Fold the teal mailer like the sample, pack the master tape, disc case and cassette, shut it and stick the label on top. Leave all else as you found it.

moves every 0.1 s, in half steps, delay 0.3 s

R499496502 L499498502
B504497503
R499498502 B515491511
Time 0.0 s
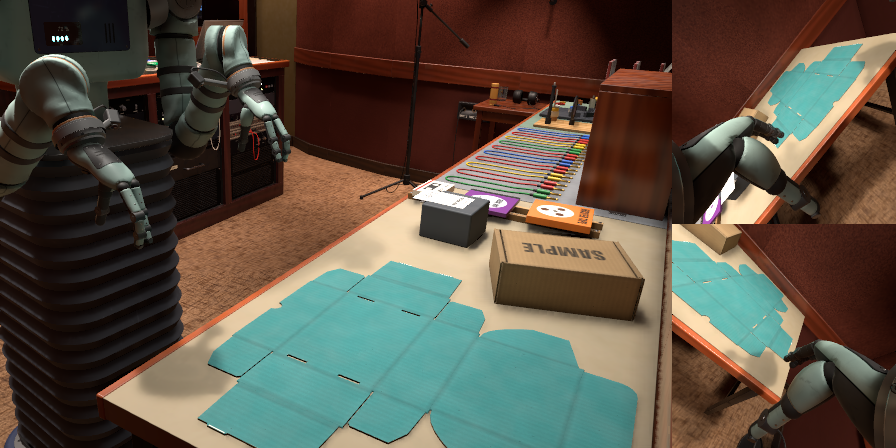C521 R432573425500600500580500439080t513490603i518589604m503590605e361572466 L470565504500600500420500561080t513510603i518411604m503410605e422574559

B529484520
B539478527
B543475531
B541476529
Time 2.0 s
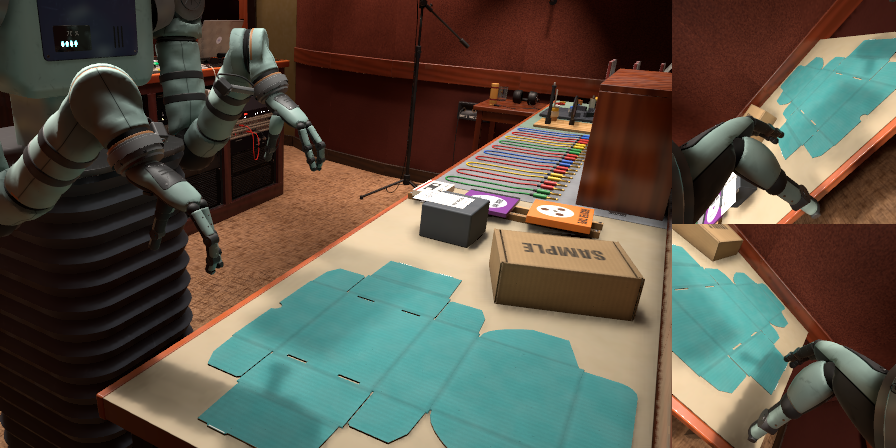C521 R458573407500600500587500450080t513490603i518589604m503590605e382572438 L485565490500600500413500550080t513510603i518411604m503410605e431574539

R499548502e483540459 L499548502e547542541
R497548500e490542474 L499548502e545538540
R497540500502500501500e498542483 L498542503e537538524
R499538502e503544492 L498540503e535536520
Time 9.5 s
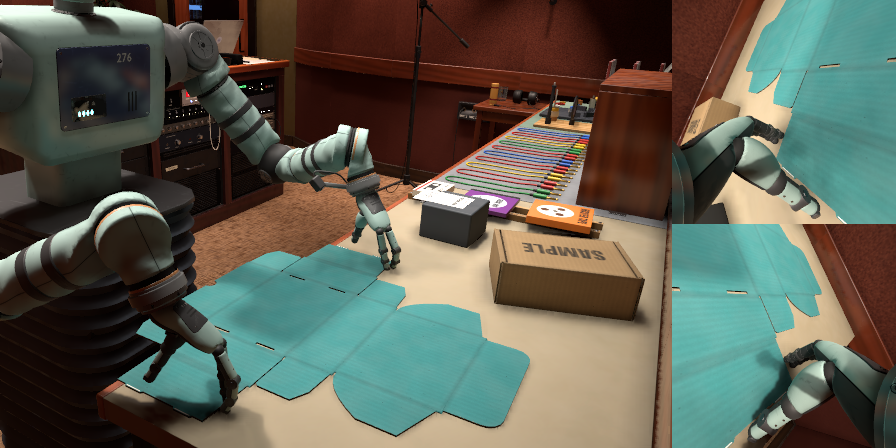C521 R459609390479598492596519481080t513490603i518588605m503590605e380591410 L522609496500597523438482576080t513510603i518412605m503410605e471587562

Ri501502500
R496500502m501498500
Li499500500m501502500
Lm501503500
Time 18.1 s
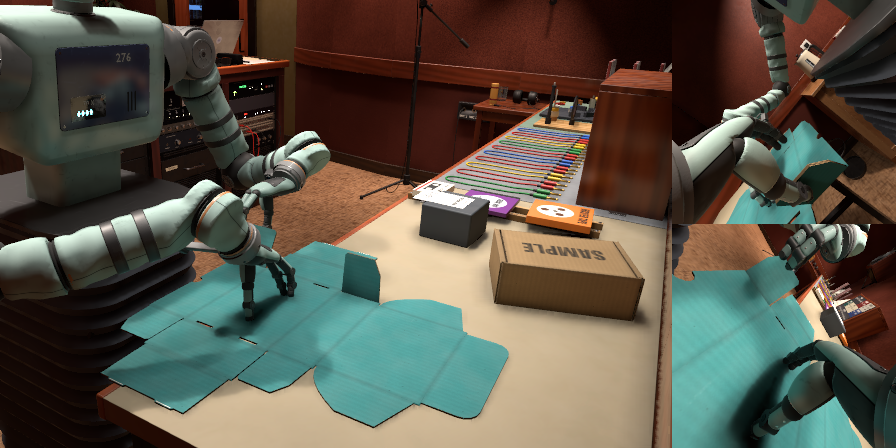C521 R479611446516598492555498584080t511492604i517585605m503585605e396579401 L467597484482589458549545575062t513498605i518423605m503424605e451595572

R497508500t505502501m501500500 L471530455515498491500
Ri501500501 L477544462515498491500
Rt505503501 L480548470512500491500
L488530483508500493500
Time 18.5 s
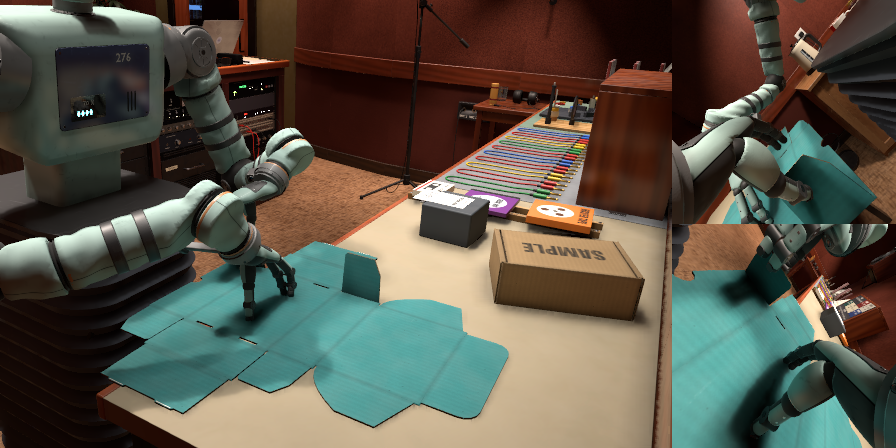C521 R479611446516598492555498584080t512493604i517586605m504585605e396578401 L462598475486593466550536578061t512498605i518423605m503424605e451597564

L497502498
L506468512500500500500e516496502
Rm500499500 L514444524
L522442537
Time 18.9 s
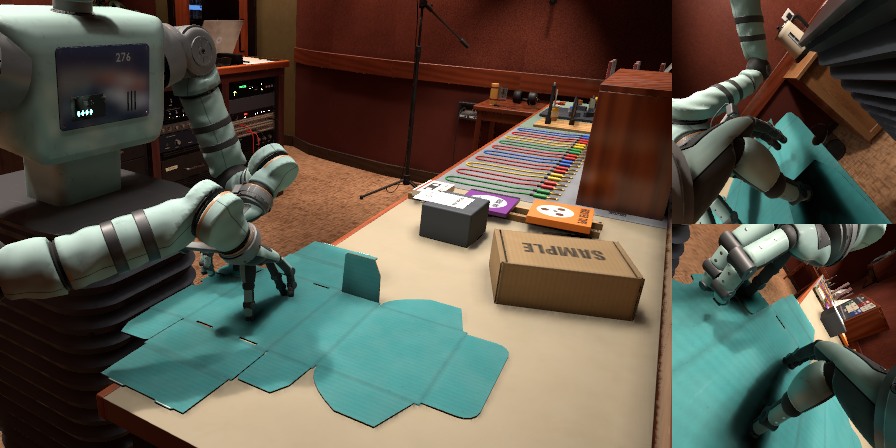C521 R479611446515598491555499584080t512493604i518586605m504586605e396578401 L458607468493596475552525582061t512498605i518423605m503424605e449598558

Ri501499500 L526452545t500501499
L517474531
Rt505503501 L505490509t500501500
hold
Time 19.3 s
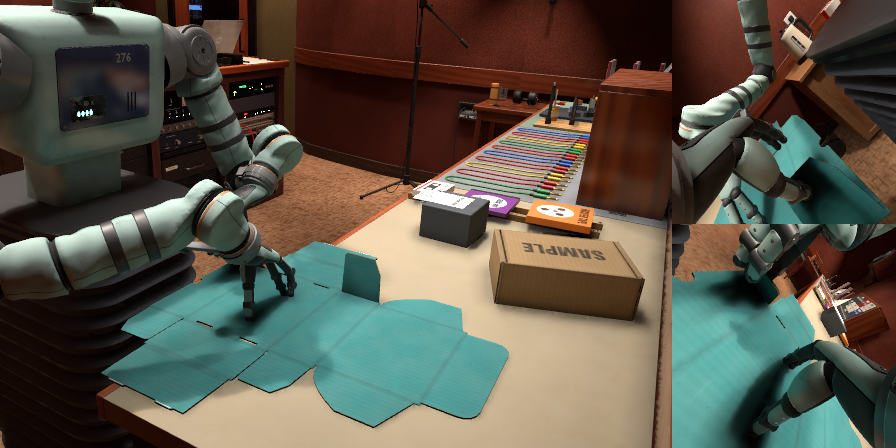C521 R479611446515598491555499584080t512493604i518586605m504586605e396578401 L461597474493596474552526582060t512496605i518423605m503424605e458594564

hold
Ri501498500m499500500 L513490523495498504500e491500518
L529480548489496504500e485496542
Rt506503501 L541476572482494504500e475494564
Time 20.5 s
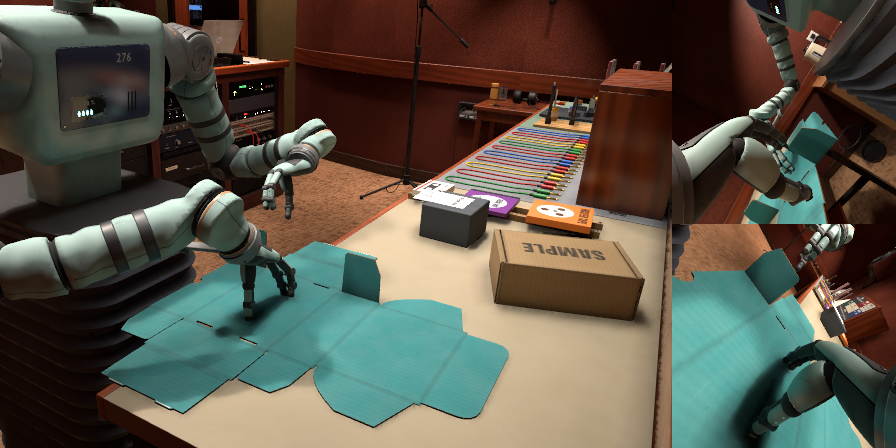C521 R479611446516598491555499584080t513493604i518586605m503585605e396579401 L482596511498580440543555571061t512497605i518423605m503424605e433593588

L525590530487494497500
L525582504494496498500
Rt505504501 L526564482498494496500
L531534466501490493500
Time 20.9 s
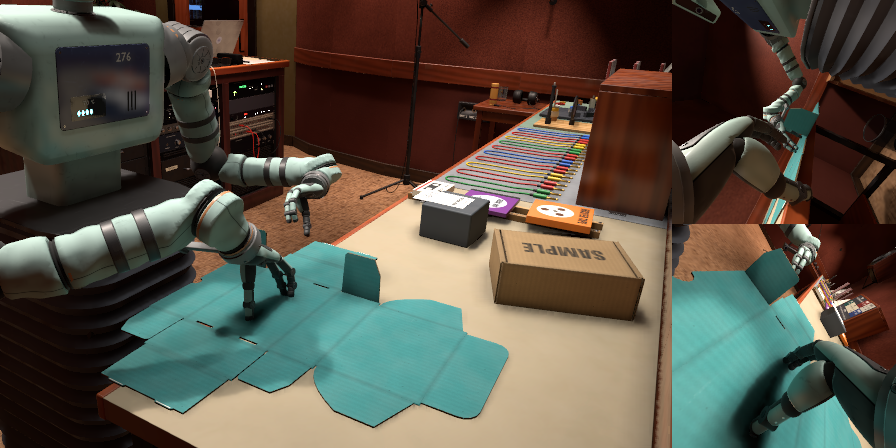C521 R479611446516598492555499584079t513493604i518586605m503585605e396578401 L490613525506567426541566563061t512497605i518423605m503424605e430595584

Rm500501500 L532500459501488493500
L520458467503498500500
L507424478504512508500
Ri500496502 L498414476505520514500
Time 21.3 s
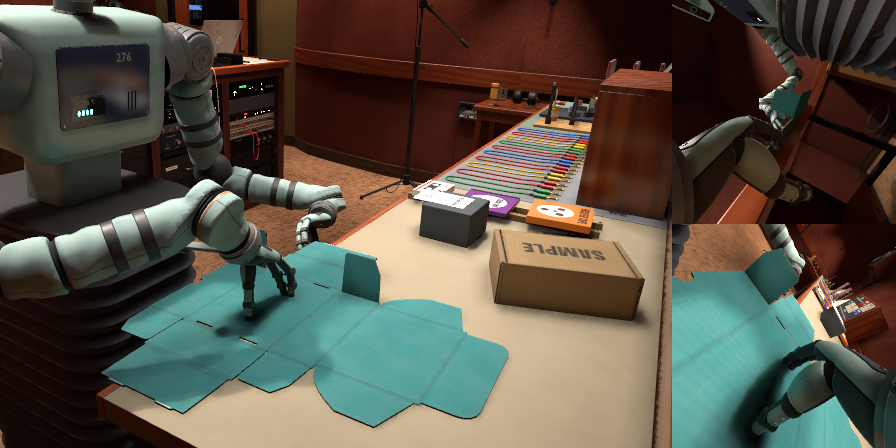C521 R480611446516598492555499584080t513493604i518585605m503585606e396578401 L496624520512564424540567563061t512497605i518423605m503424605e433598575

Rm501501500 L494414468507522518500m499499501e551482519
Rt504505501 L489420456507524520500e556484506
L484430445507524520500
L480438437507522520500
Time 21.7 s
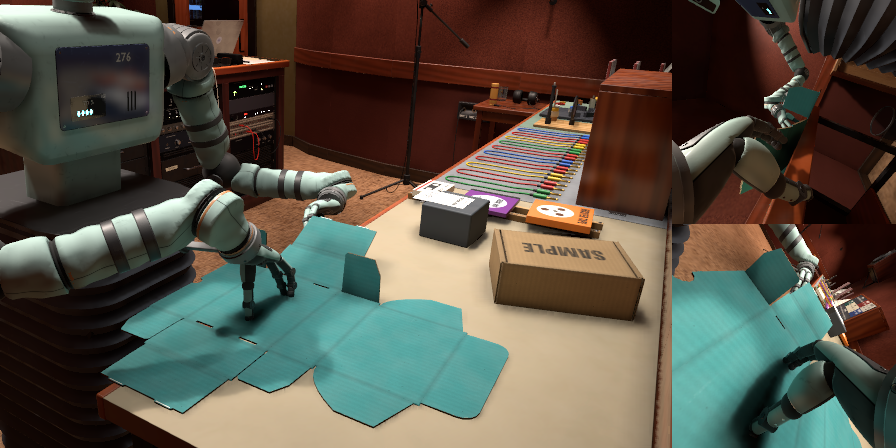C521 R479611446515598491555499584080t513493604i518585605m503585605e396578401 L498609514501567426542567561061t512497605i518423605m504424605e442595580

L477444434510518520500
L475458435514512518500
L473474436515506517500m499498499
L474484445513500513500
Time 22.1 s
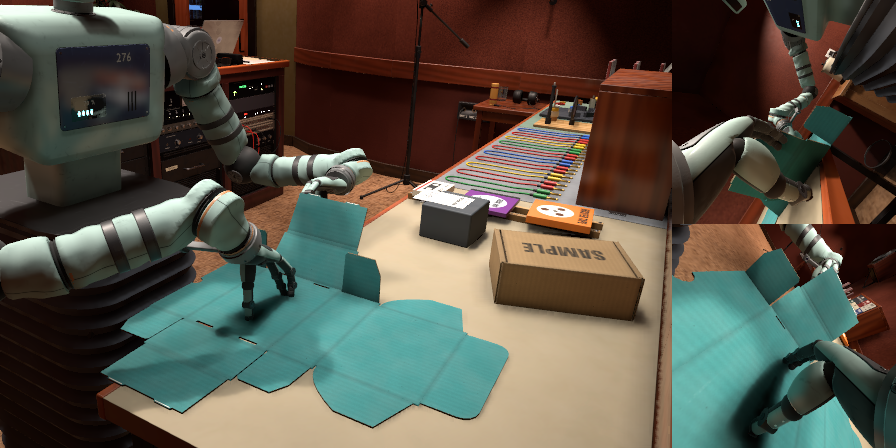C521 R480611446515598491555499584080t513493604i518585605m503585605e396578401 L494595502478570432541570559061t512497605i518423605m503424606e455591578

L481490460511498509500m500499499
L495496494
L512502530498500496500m501501500
L522506557495500491500e494494528
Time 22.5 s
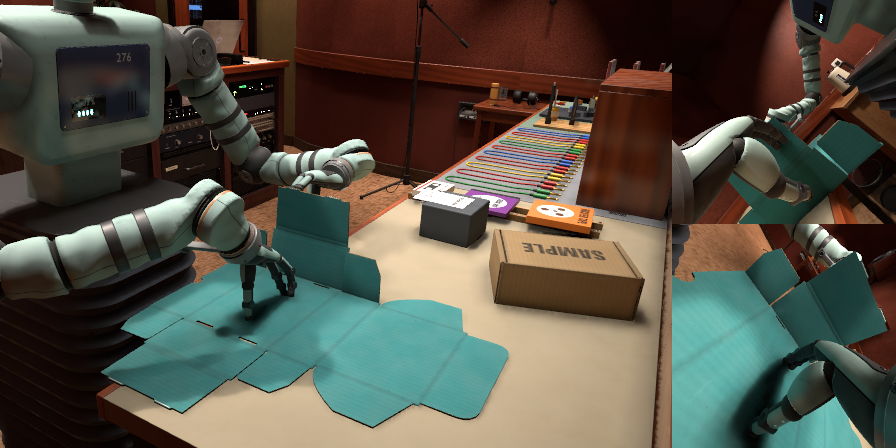C521 R479611446515598491555499584080t513493604i518585605m503585605e396578401 L488590490467574441536568565061t512497605i518424605m503423605e459591573

Rt503506502 L521504571496500489500e489490537
L503496575504500485500
L481488574512498481500
L466484567515498481500m500500501
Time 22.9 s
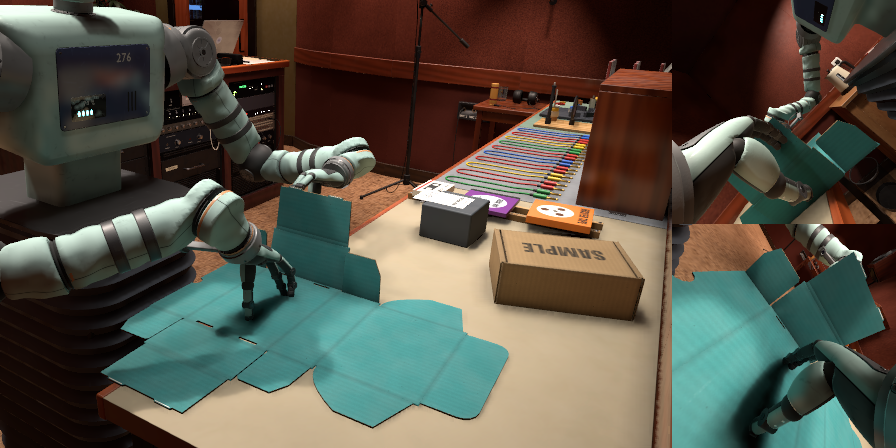C521 R479611446515598491555499584080t513493604i518585605m503586605e396578401 L491591497470574440538567564061t512497605i518423605m503424605e458589579

Rm501500499 L464484556515498484500
L478490531509500492500
L491494508
Rm499500500 Lm500500499
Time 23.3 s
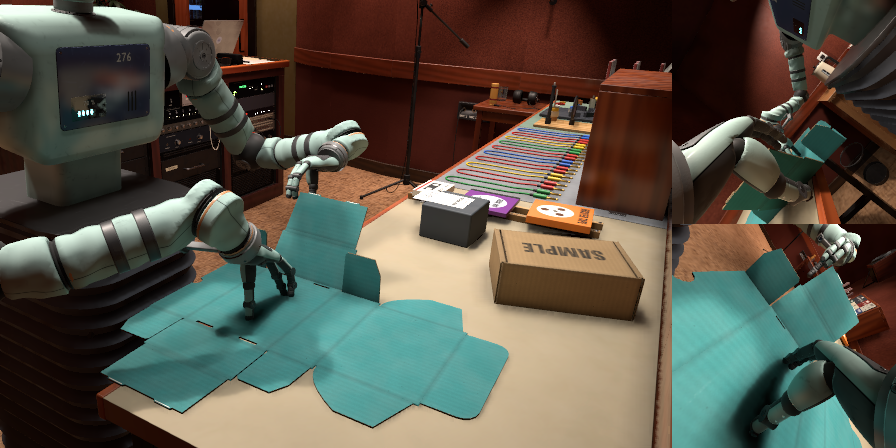C521 R479611446515598491555499584079t513494605i518585605m504586605e396578401 L487589513481582446545556570061t512497605i518423605m504424605e451585593

Rm499500501 L498498499500500500500
Rt503505501i501496500
R497506500t501505501m500495501 L496496495501500498500t500503500i500498500m500497500
R497492500t500509500i501492500m500490500 L486484466511500496500t500509500i500492500m500491500
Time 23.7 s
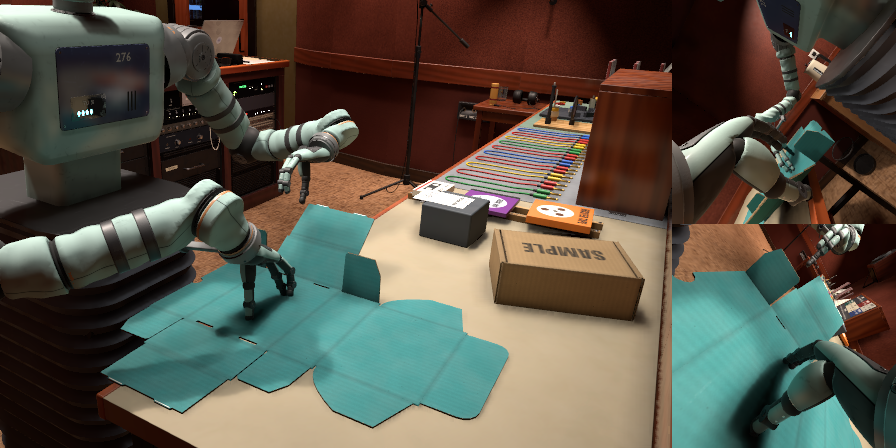C521 R479611446515598491555499584079t513494605i517585605m504586604e396578401 L485588515483584448546553571061t512497605i518423605m504424605e450584594

R494474498t500513500i500487500m500488500 L472468435522498492500i500494501e544498473
R477454487507498498500i500487500m500488500 L461458407530496488500i500495500e572492452
R457444474514496495500t500509499i500488500m500489500 L456456387534496486500m500498500e599482430
R431448462523494493500t500505500i500494500m500495500 L464474379531496483500e602480404
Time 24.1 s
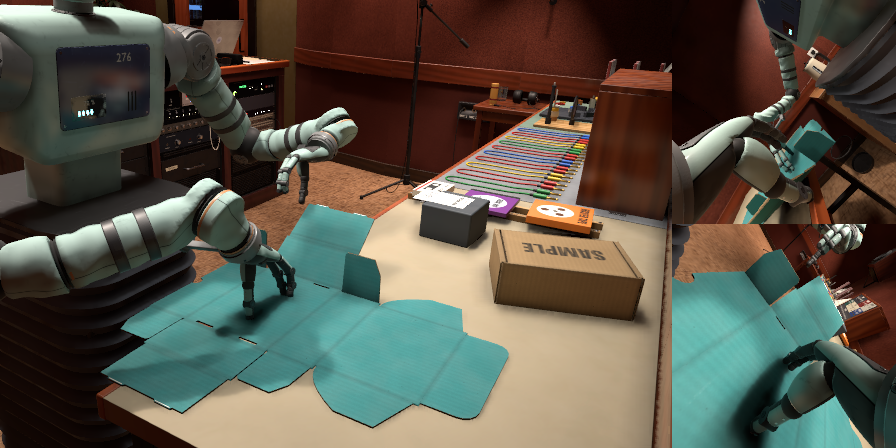C521 R479610447515599491555499584067t513500605i518580605m504579605e397577400 L483587511485587453547548574073t512504605i518418605m504418605e455584592

R412458450529494492500t500505500i500496500m500495500 L479496377523496483500i500499500e582488384
R405464447532492492500t500506500i500497500m500498500 L493516378518496483500e554498378
R404470448533492490500t501517498i500489499m500494499e381494484 L502530380513496483500e529504378
R401486451533494490500t499500500i500499500m500499500e378502504 L505536382511498483500e512504380
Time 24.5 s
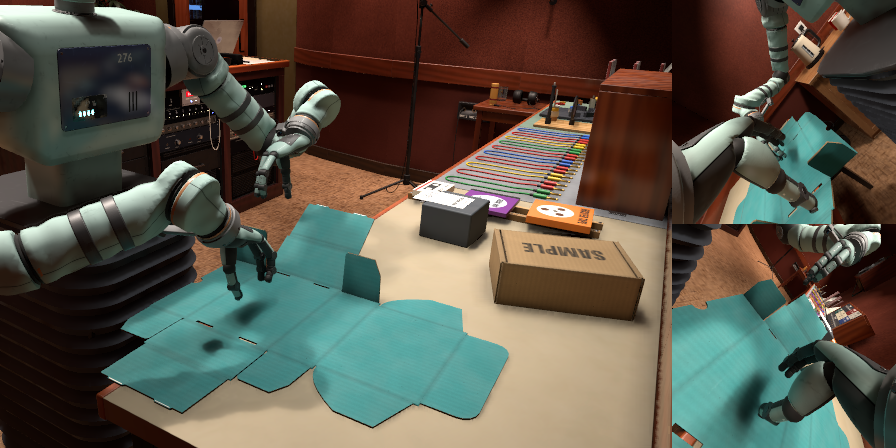C521 R468599440519598504552486584045t513510604i518567605m504568605e381575391 L477581487497597475549523584079t512506604i518415605m504415605e475580572

R401508459530494490500t500497500 L506538388509498485500e500502386
R403532465526496490500 L507548402508498486500e488506405
R414550471521498489500 L507560422507498488500e478510427
R443562486513498493500t500499500i500501500 L505570454503498492500e469518461
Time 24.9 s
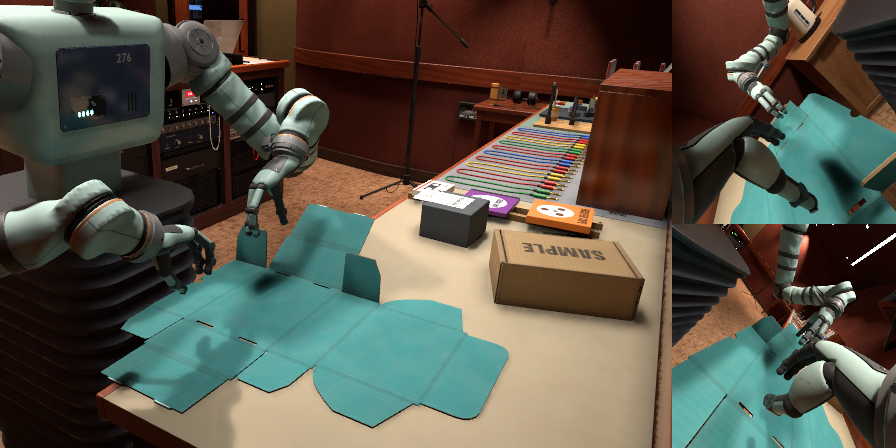C521 R448595430526592528546463581033t513517604i518562605m504564605e354575391 L478588461508599486549508587079t512506604i518415605m504415605e480581547

R473566499 L505574484e466524492
R499552517 L506560499e472522504
R514532531500500500500 L503542502e480516503
R520512536 L499530502
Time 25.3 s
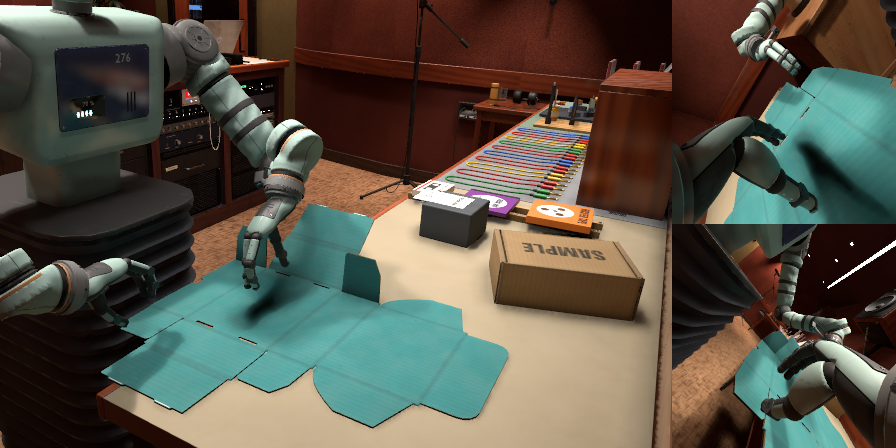C521 R433606425531586541541449576039t513513604i518565605m504565605e341579400 L480602447514599491548500588079t512506604i518415605m504415605e474584537

R519496535499500502500 L497524500
R510476526494500505500 L499516502
R507458513488502506500
R509454512t500502500 Lt502499501
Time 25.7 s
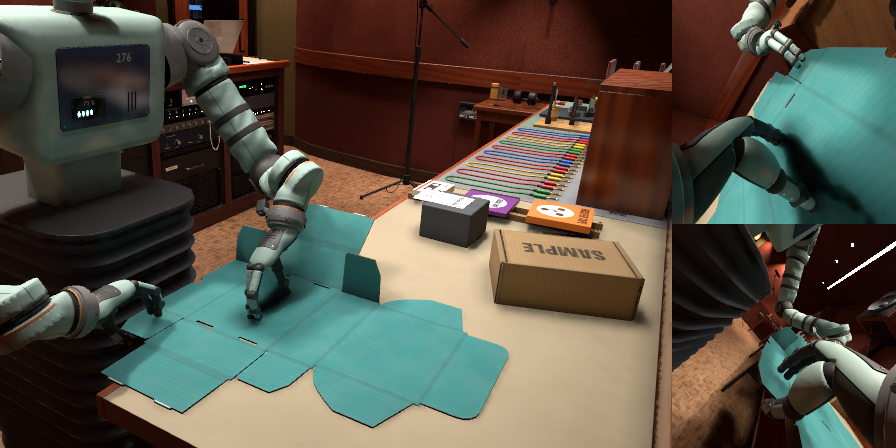C521 R436612431531586541541449576039t513513604i518565605m504565605e344583403 L480611447515598490548501588079t512507604i517415605m503415605e471586538

R511454516500500500500t500503500 Lt503498501i502499500
R514456521
R518462529 Lt504498501i503499500
R523472536499500502500 Lt502497501i502500500m500501500
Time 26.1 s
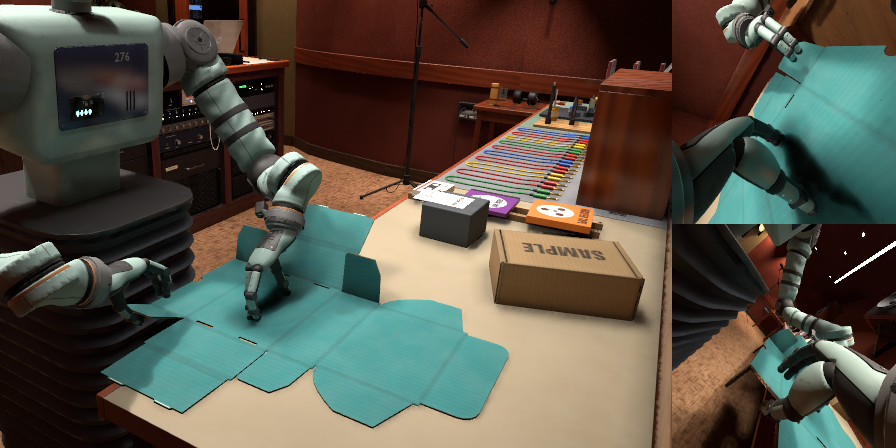C521 R437606434529589536543455578040t513512604i518565605m504565605e345580399 L480611447515598490548502588080t511508604i516415606m503415605e471586538

R525480542495500504500 Lt502492502i501503501m500503501
R527490546491500505500 Lt502488503i501506502m500504501
R529502548489500507500e550514504
R531516549487502507500t500503500e553520513
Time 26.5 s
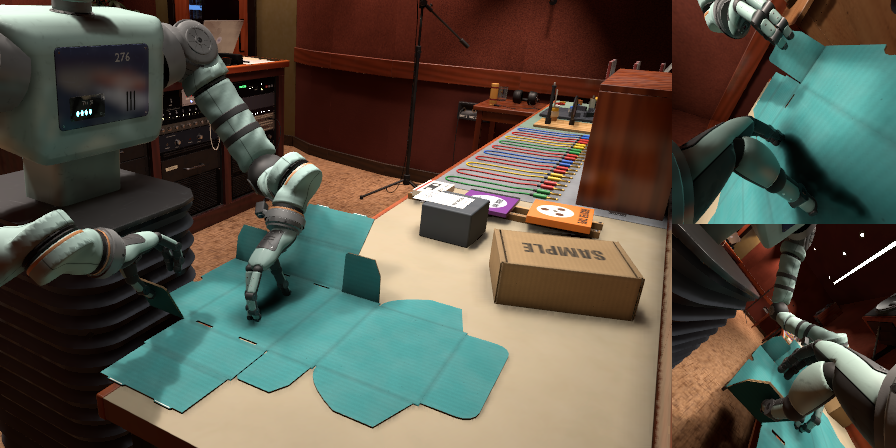C521 R441598441528589535543455578040t513513604i518565605m504565605e352580396 L480611447515598490548502588080t511508604i517415606m504415605e471586538

R529528548485502509500e549520518 Lt502490502
R525540540485502509500e543520520 Li501505501
R517546531485500509500e531520522
R509530517491500505500e517512513 Lt502491502m500503500
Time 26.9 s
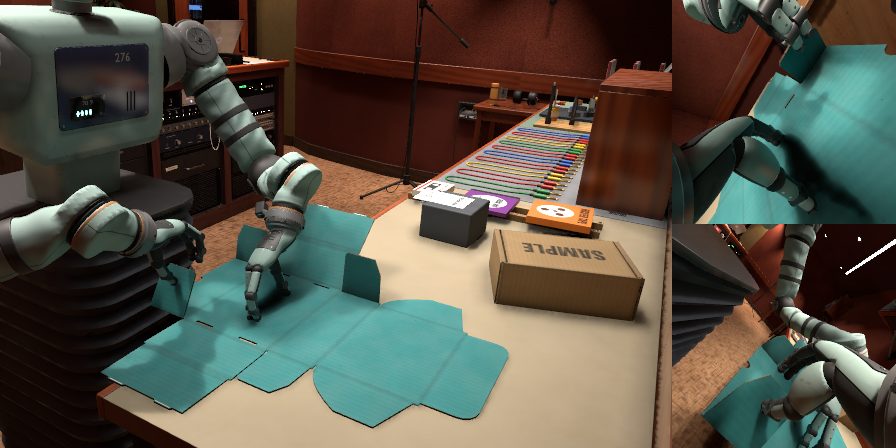C521 R448600452523594526546465582039t513513604i518565605m504565605e364584398 L480611447515598490548502588079t511507604i517416606m504415605e471586538

Rt500501501 Lt502493502i501504501m500502500
Lt502494502i501503501
Rt500500501 Lt502496501m500500501
R500496497t500504500i500498500m500497500 Lt502497501i501501500
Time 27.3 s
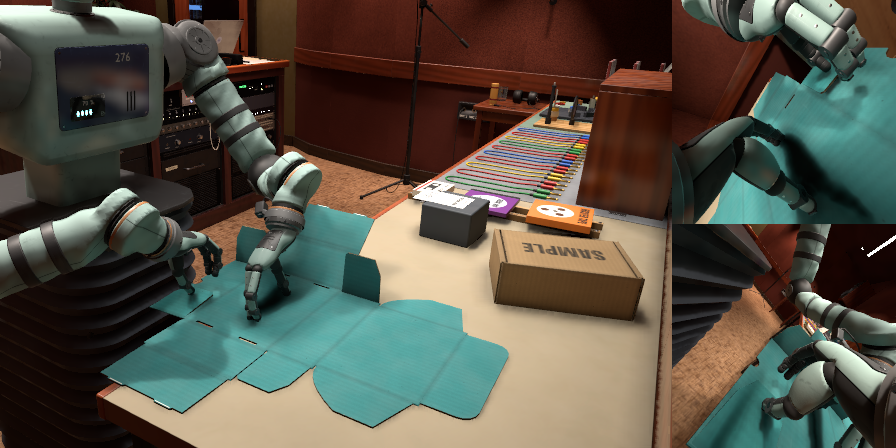C521 R451608457518597519548475584038t513514604i518565605m504565605e368586401 L480611447515598490548502588079t511507604i517415605m504416605e471586538

R493478487t500508499i500495500m500495500 Lm500499500
R484458475m500495500 Lt502498501
R480458470496500502500t500506499i500495500m500495500
R478466470491500505500t500504500i500495500m500495500
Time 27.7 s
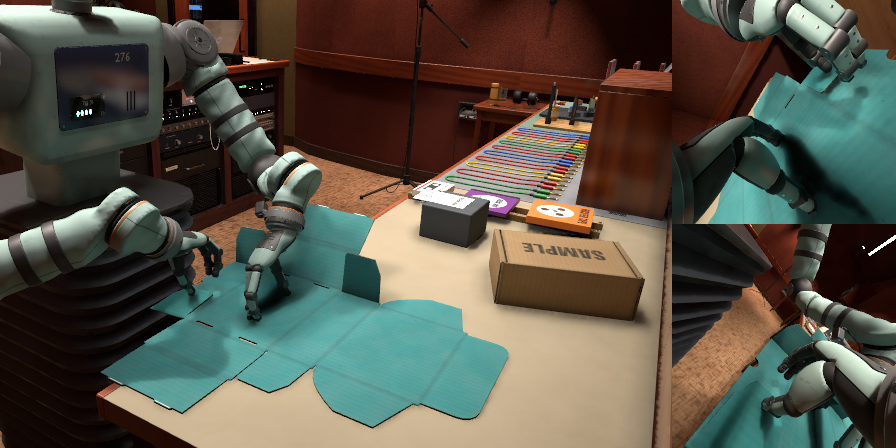C521 R450607456518597518548475584034t513517605i518564605m504564605e368585400 L480611447515598490548502588079t511507604i517415605m503416605e471586538

R476476469488500509500t500503500i500496500m500495500
R474482468486500512500t500503500i500495500m500495500 Li501501500
R478490473483500512500t500503500i500495500m500495500e502470474
R482496478483502512500t500504500i500495500m500495500
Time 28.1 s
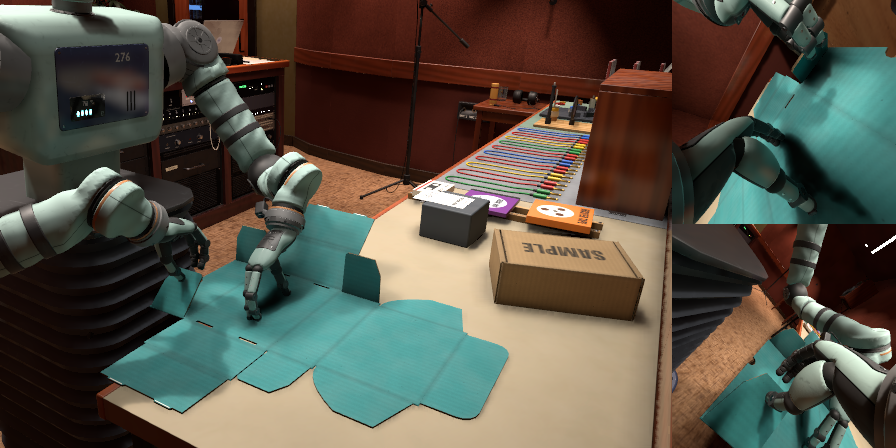C521 R446600451517597515549479585022t513523604i518558605m504558605e366579394 L480611447515598490548502588079t511507604i517415605m503416605e471586538

R488498483487502510500t500504500i500495500m500495500 Lt502498501
R493498487489500507500t500504500i500495500m500495500
R496500492494500505500t500504500i500495500m500495500
R496500495496500505500t500504500i500495500m500494500
